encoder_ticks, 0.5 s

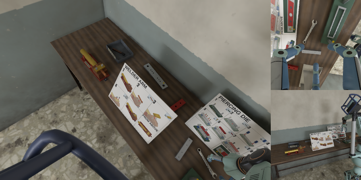R joints 0 17 90 0 65 -169, 494 -1 214, 0 0 -100, -98 19 0, 74, tips 0 -45 147, 39 23 147, -39 23 146. Torso joints 262. Base. Camera 141 245 930, 32 36 -88, 81 -58 6
2049,2240,3069,2047,2788,123,74,0,-45,147,39,23,147,-39,23,146,262,0,0,2048

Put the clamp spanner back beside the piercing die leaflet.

done
